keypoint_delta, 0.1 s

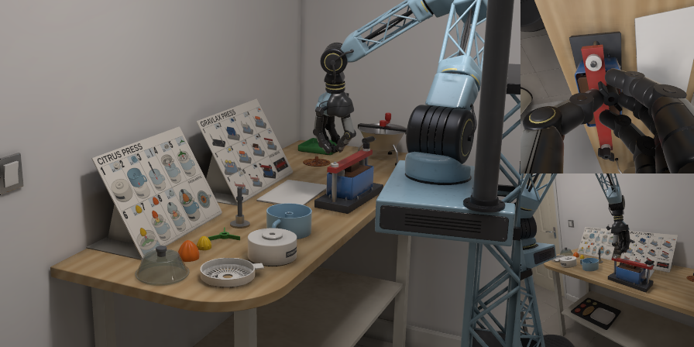R 235 607 2378, 4 99 13, -77 -5 64, 17, tips 0 -16 175, 30 6 177, 0 24 178, -30 0 176. Base. Camera 813, 0 28 96, 100 0 0

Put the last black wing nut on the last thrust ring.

R503506482484500514507501495t500506498i500500500m500489497r500500500 B500500500
